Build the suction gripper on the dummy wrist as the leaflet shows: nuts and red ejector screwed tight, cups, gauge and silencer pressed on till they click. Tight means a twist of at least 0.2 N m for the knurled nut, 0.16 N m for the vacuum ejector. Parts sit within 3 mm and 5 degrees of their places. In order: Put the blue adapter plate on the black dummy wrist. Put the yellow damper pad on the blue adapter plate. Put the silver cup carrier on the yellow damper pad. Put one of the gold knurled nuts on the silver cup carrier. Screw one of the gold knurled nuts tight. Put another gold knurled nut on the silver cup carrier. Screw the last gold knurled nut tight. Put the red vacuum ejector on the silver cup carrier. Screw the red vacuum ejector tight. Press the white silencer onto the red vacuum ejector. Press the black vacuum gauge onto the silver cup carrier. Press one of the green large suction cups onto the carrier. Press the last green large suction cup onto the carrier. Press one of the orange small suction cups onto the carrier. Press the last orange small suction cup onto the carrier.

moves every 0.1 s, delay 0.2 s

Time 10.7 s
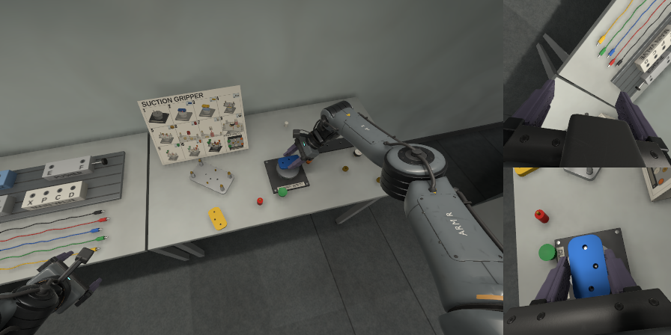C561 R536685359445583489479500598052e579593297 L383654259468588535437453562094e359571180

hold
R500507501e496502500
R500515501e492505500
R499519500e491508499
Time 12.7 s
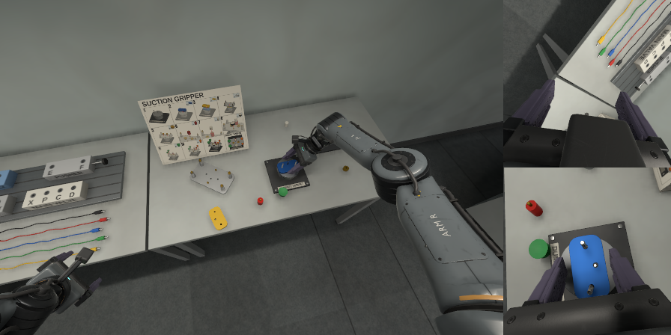C561 R538692359445583488479500598064e575596297 L382654259468588535437453562094e359571180

R511476489500519499500
R510481486501526499500e564504467
R511489482501533499500e561513457
R515493478501538498500
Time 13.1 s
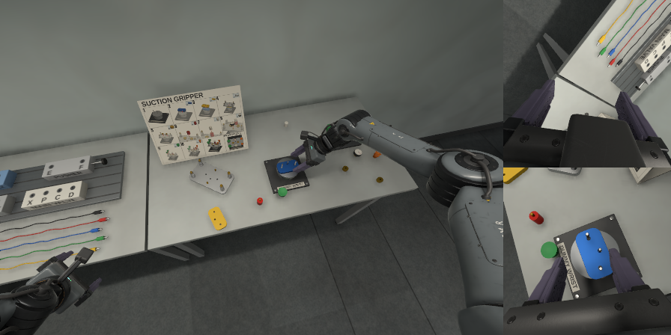C561 R543682356446584503504499600064e600589291 L383654259469588535437453562094e359572180

R515496474501544498500
R515499471500549498500
R516502468499551498500
R516502469500547498500
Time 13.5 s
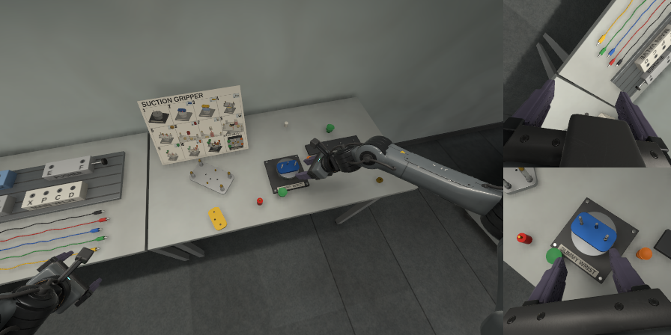C561 R550680344465586538569497572064e626593270 L383655259468588535437453562094e359572180

R512502476500535499500
R508502485499523499500
R504501493499513499500
R501501497500506499500
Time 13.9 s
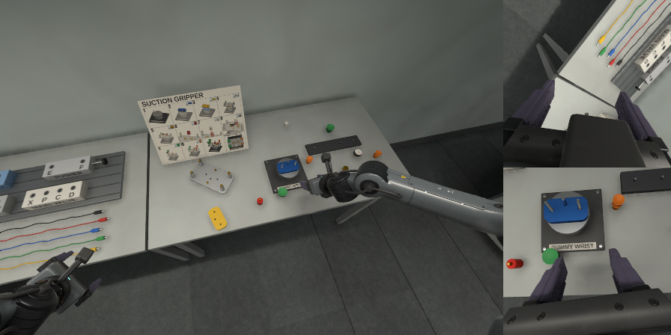C561 R556680333489586549596496528064e628594266 L383654259468588535437453562094e359571180

R501501498
hold
hold
hold
